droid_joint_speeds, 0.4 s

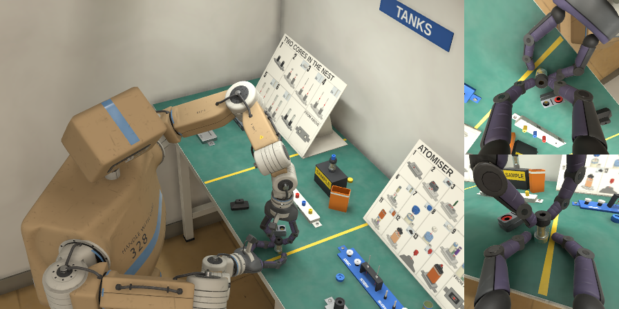R joints 93 -7 -136 98 25 -52 -168, 432 150 10, 61 73 -31, 76 -64 0, 34, tips 0 -26 146, 0 25 147. L joints 121 11 -117 88 -70 27 159, 436 156 52, 0 0 -100, -99 11 0, 17, tips 0 17 146, 0 -17 146. Torso joints 366. Base. Camera 540 -931 1227, -17 76 -62, 98 21 -1

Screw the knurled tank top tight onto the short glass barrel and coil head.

[0.00, 0.00, 0.01, -0.02, -0.01, 0.01, 0.01, 0.84, 0.000, 0.019, 0.000, 0.000, -0.020, 0.000, 0.05, -0.03, -0.12, 0.04, 0.15, 0.03, -0.97, 0.98, 0.000, 0.000, 0.000, 0.000, 0.000, 0.000, 0.000, 0.000, 0.000, 0.000]
